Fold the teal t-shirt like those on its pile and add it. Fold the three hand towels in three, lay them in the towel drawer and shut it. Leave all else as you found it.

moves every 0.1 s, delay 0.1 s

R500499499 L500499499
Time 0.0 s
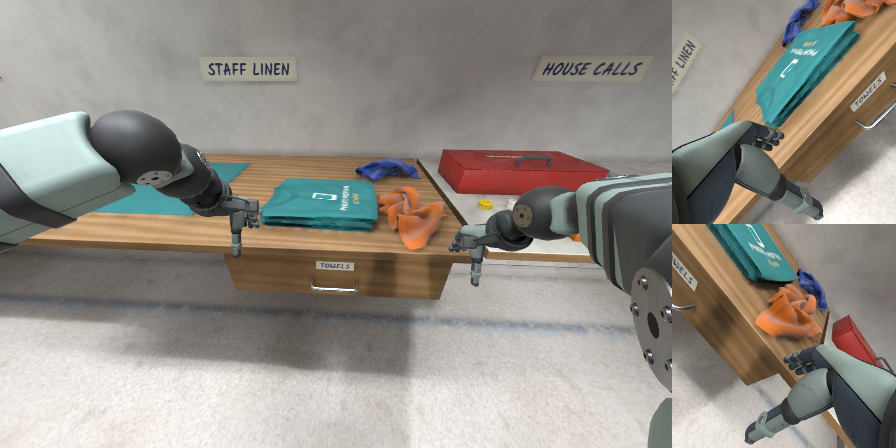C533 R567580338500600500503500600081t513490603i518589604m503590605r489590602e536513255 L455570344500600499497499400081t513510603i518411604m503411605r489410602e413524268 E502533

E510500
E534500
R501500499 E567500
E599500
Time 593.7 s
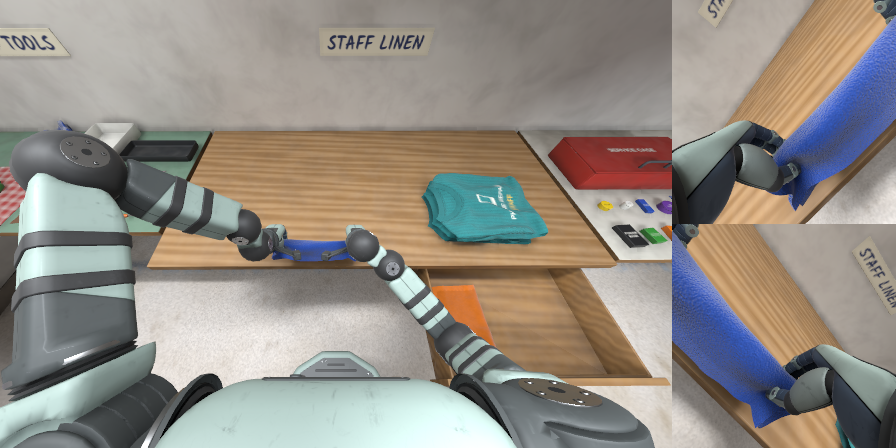C555 R512653336499600500499500600010t514530604i516552605m503552605r489548603e568638264 L460652335500600500501500400010t514469603i519447605m504447605r489449603e425546298 E500555

B462470501
B469476501
B477482500
B487489500
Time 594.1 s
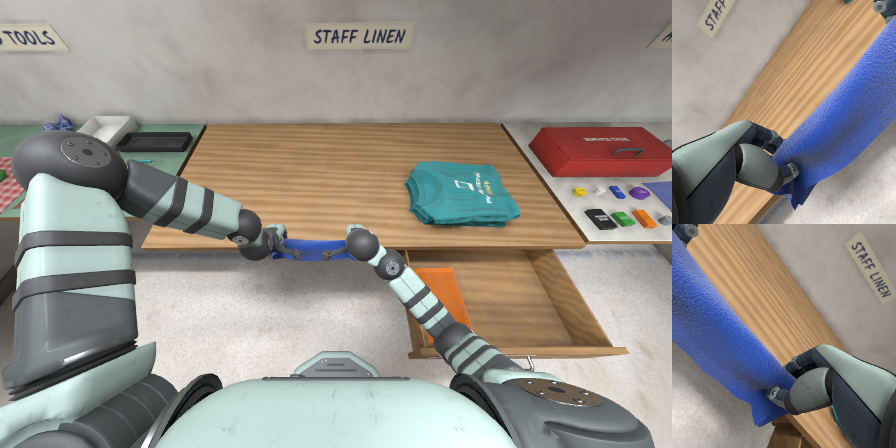C555 R512653337499600500499500600010t514530604i516552605m503552605r489548603e566638266 L460652336500600500501500400010t514469603i519447605m504447605r489449603e423546301 E500555

B495495500
B500496500
B501491500
B500484500
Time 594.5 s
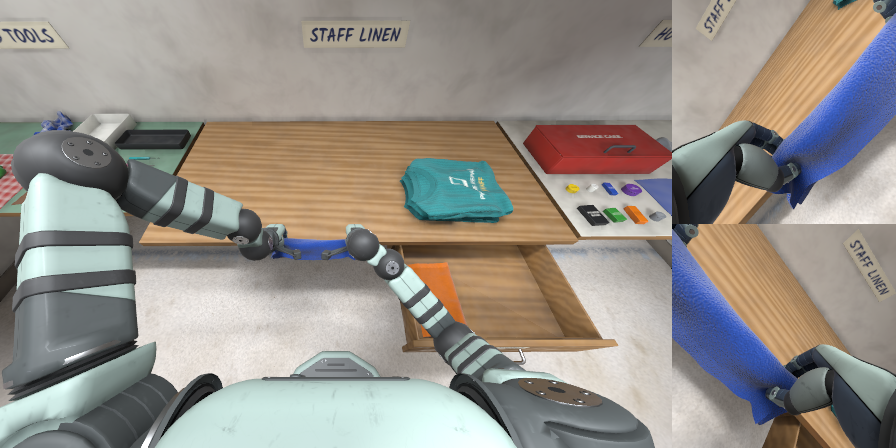C555 R512653337500600500499500600010t514530604i516552605m503552605r489548603e566638267 L460653336500600500501500400010t514469603i519447605m504447605r489449603e424546301 E500555

B499477500
B499470500
B500464500
B500458500
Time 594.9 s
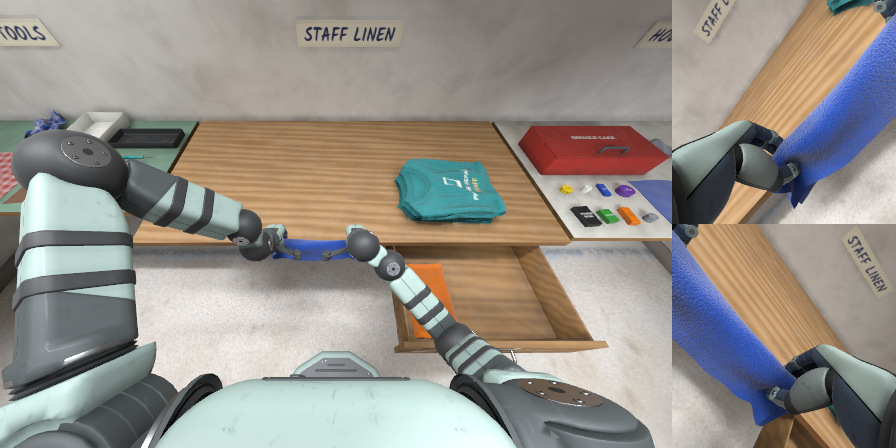C555 R513652336500600500499500600010t514530604i516552605m503552605r489548603e568638266 L461653335500600500501500400010t514469603i519447605m504447605r489449603e425546301 E500555

B500453500
B500449500
B501445500
B500440500
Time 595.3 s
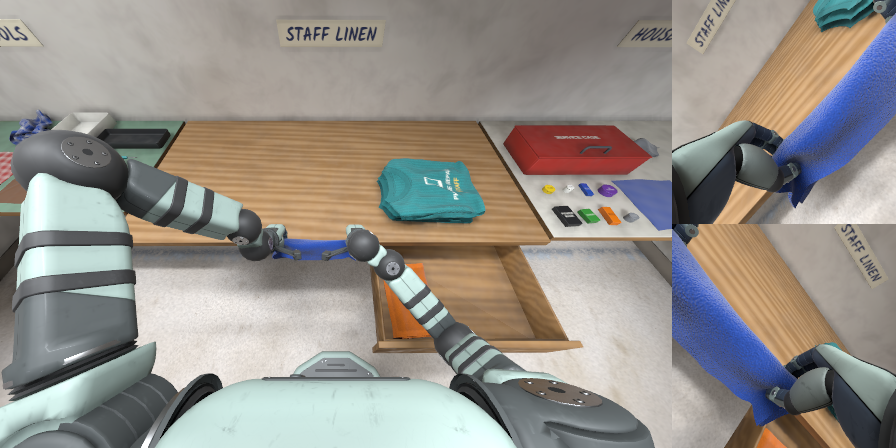C555 R512653336500600500499500600010t514530604i516552605m503552605r489548603e567638266 L460653335500600500501500400010t514469603i519447605m504447605r489449603e424546300 E500555

B500436500
B500434499
B500432499
B500430500
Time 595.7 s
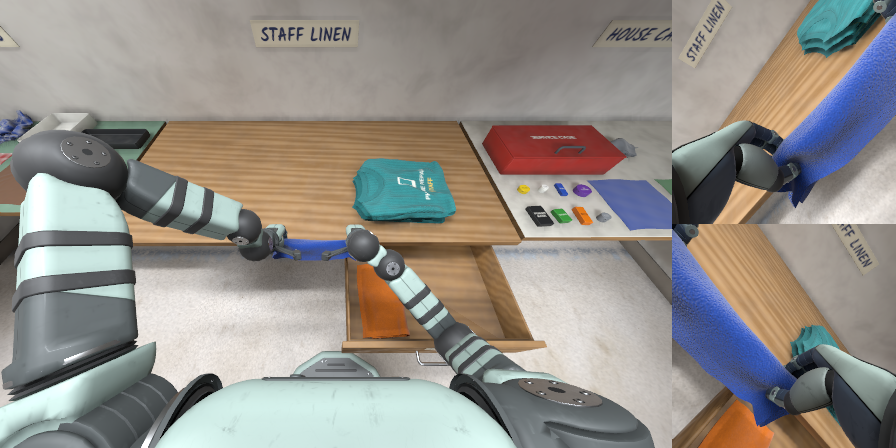C555 R512653336500600500499500600010t514530604i516552605m503552605r489548603e567638266 L460653335500600500501500400010t514469603i519447605m504447605r489449603e424546300 E500555

B500429500
B500428500
B500428500
B501429500
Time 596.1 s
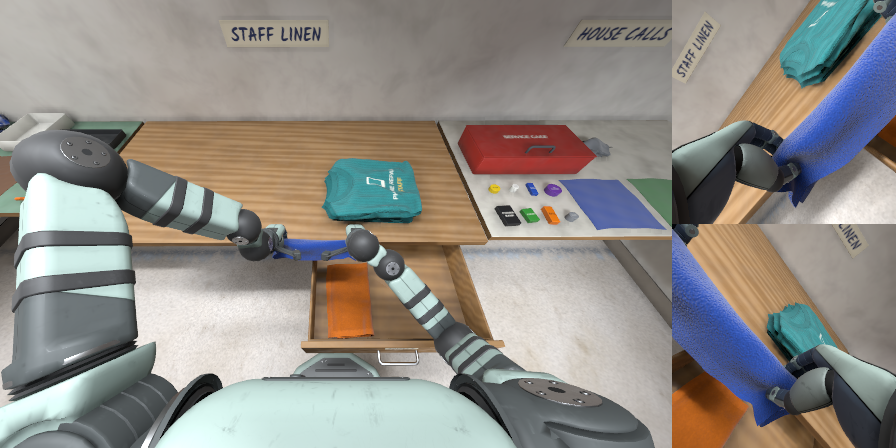C555 R512653336500600500499500600010t514530604i516552605m503552605r489548603e571638266 L460653335500600500501500400010t514469603i519447605m504447605r489449603e428546300 E500555

B500431499
B500432499
B500435500
B500438500
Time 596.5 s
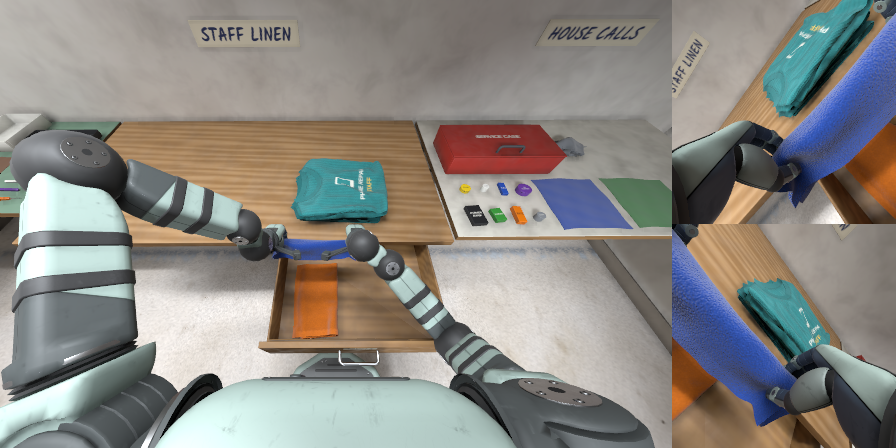C555 R512653336499600500499500600010t514530604i516552605m503552605r489548603e566638266 L460653335500600500501500400010t514469603i519447605m504447605r489449603e423546300 E500555

B500443500
B500447500
B500451500
B500456500
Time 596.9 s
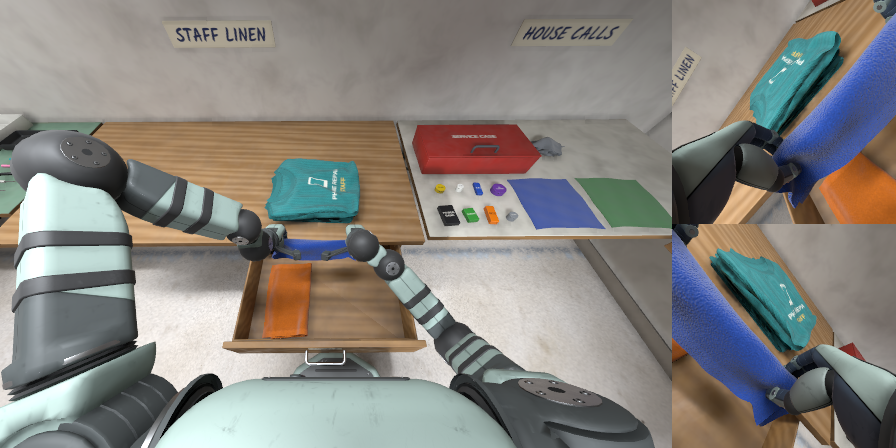C555 R512653336499600500499500600010t514530604i516552605m503552605r489548603e566638266 L460653335500600500501500400010t514469603i519447605m504447605r489449603e423546300 E500555

B500462500
B500467500
B500474500
B500480500
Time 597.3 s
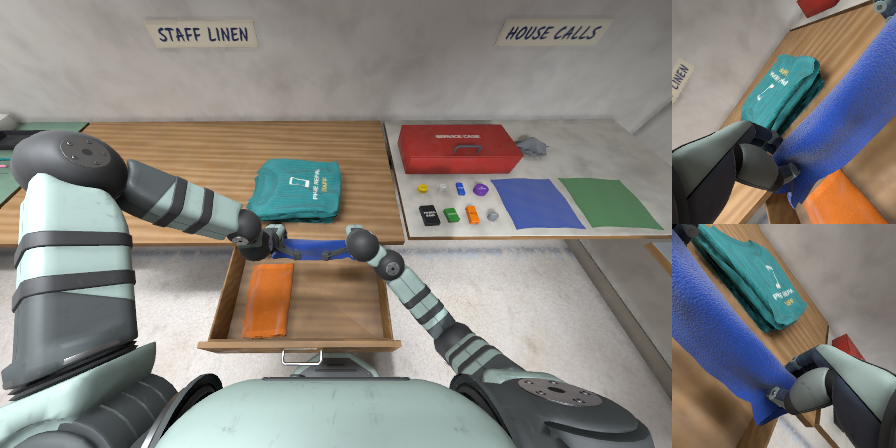C555 R512653336499600500499500600010t514530604i516552605m503552605r489548603e566638266 L460653335500600500501500400010t514469603i519447605m504447605r489449603e423546300 E500555

B500487500
B500493500
hold
hold
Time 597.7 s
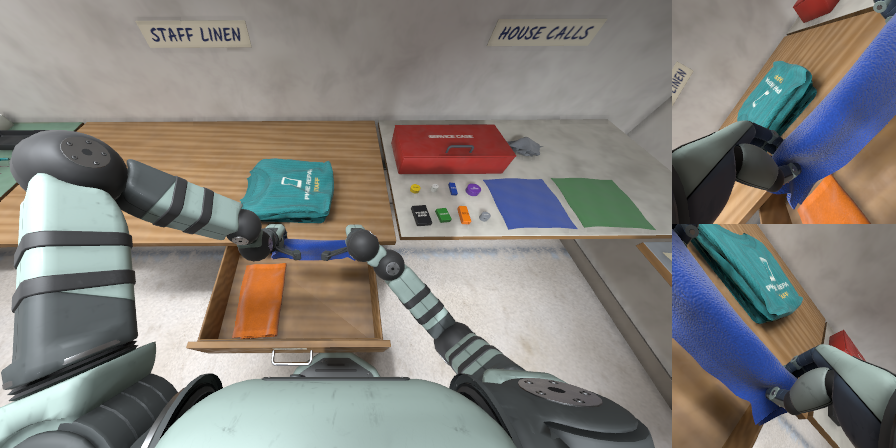C555 R512653336499600500499500600010t514530604i516552605m503552605r489548603e566638266 L460653335500600500501500400010t514469603i519447605m504447605r489449603e423546300 E500555

hold
hold
hold
R502502499 L502501499
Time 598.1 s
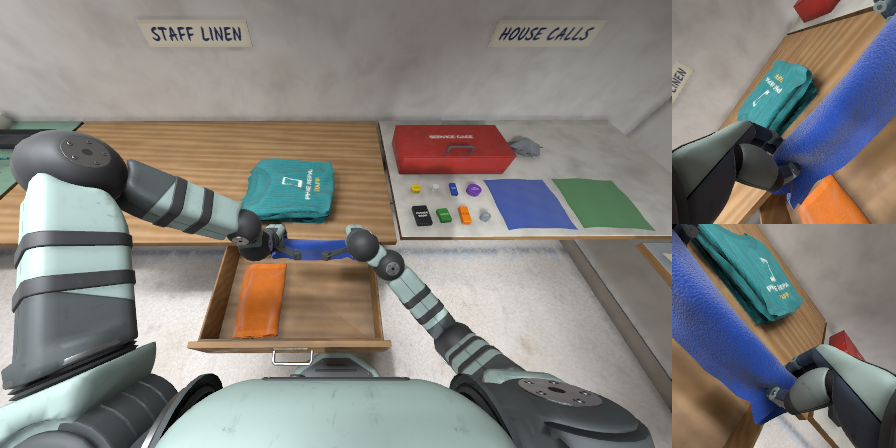C555 R512653336500600500499500600010t514530604i516552605m503552605r489548603e567638266 L460653335500600500501500400010t514469603i519447605m504447605r489449603e424546300 E500555

R505512498 L504512499
R508524498 L508524499
R510530498 L510530499
R511531498 L510530498
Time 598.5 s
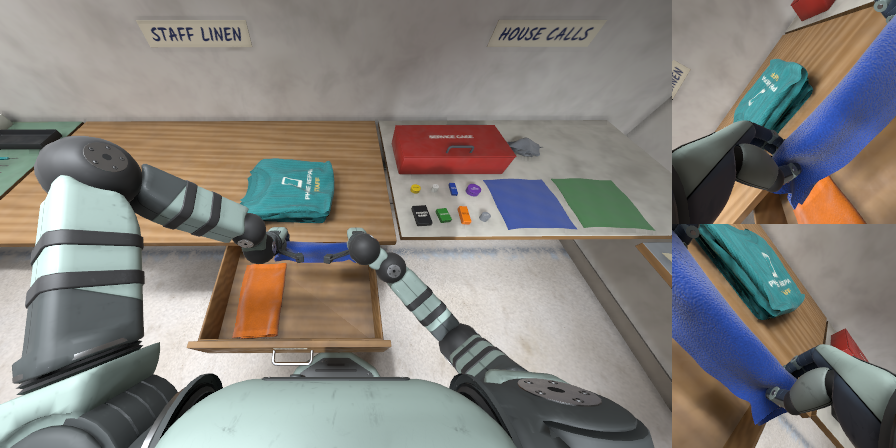C555 R514658336500600500499500600010t514530604i516552605m503552605r489548603e570638265 L462658335500600500501500400010t514469603i519447605m504447605r489449603e426550303 E500555

R511530498 L509530498
R510529498 L509529498
R506528499 L505528499
R502527500 L501526500
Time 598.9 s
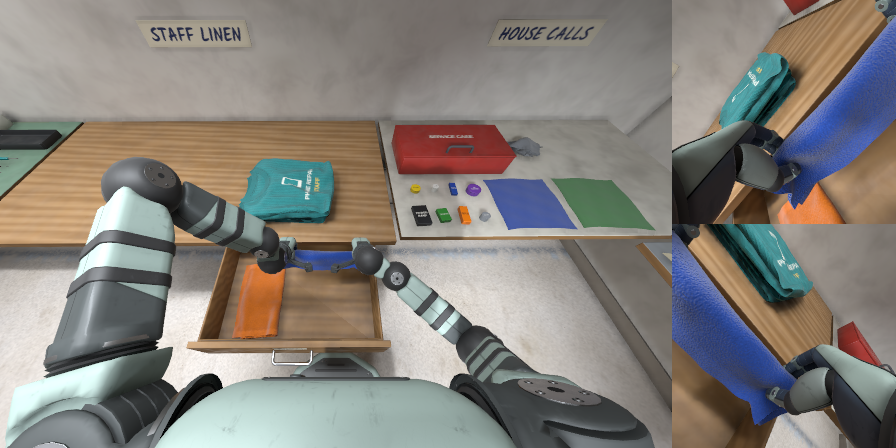C555 R518671335500600500499500600010t514530604i516552605m503552605r489548603e578636264 L466671335500600499501499400010t514469603i519447605m504447605r489449603e432562307 E500555

R500526501 L499525501
R500525501e499499503 L499525501501500500500
R500525500 L499525501
R500525500 L500525501
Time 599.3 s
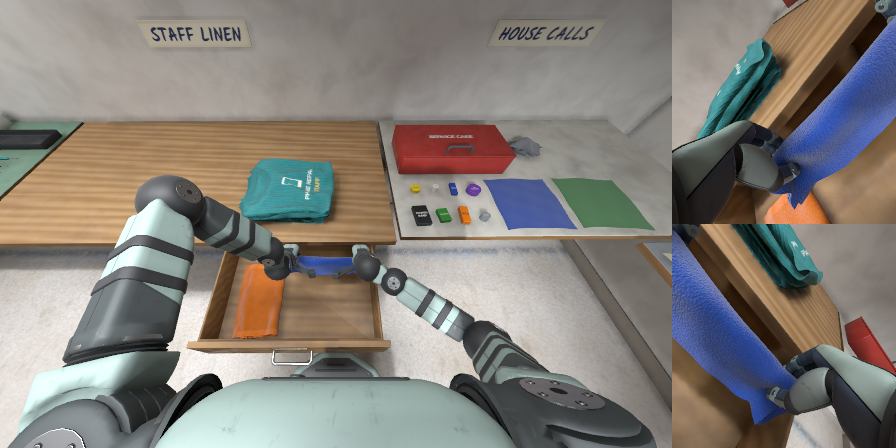C555 R518683336500600500499500600010t514530604i516552605m503552605r489548603e580634266 L466683335500600500501500400010t514469603i519447605m504447605r489449603e435571308 E500555

R500525501500500500500 L499525501e503523499
R500524501 L499524501e503523498
R499519502 L499519502
R500514503 L499514503
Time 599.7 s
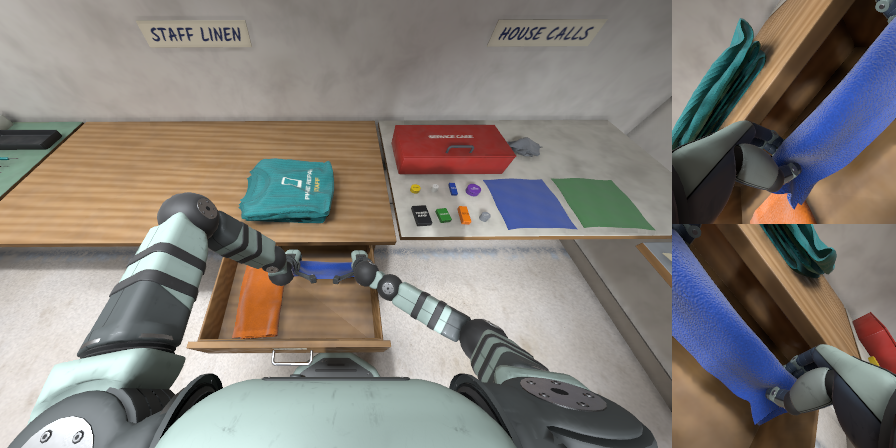C555 R518694336500600500499500600010t514530604i516552605m503552605r489548603e579634267 L466694336500600500501500400010t514469603i519447605m504447605r489449603e437581308 E500555

R500511504 L499511504
R500511504 L499510504
R500511505 L499510504
R500510504 L499510504
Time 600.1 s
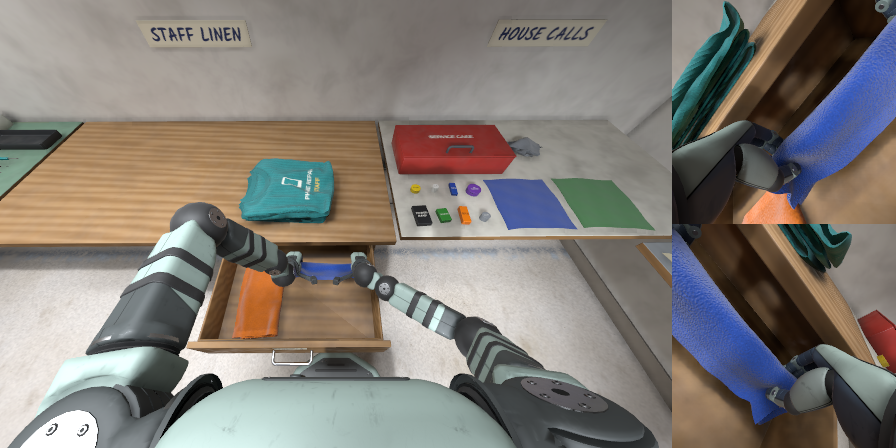C555 R518700338500600500499500600010t514530604i516552605m503552605r489548603e576634268 L466700338500600500501500400010t514469603i519447605m504447605r489449603e439586307 E500555

R500509502 L499510503
R500508500 L499508501
R500508500 L499507500
R500507500e493503499 L500507500500500500500
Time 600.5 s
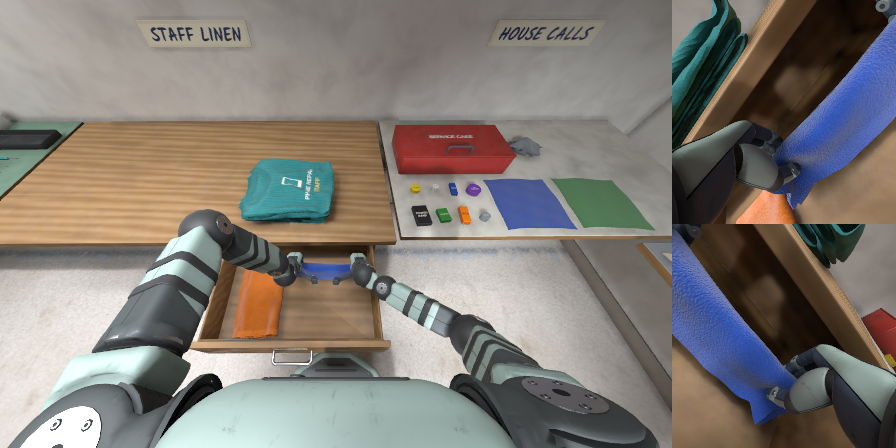C555 R518705340500600500499500600010t514530604i516552605m503552605r489548603e574634269 L466705339500600500501500400010t514469603i519447605m504447605r489449603e440591306 E500555

R500507500 L500507500
R501507499 L500507499
R500507500 L500507500
R500507500 L500507499
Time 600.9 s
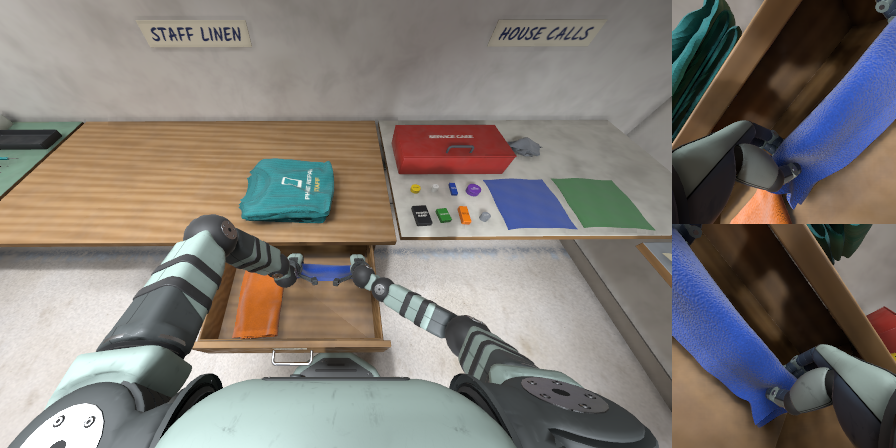C555 R518707340500600500499500600010t514530604i516552605m503552605r489548603e572635269 L466707340500600500501500400010t514469603i519447605m504447605r489449603e441593306 E500555

R500504499
hold
L499499500
hold
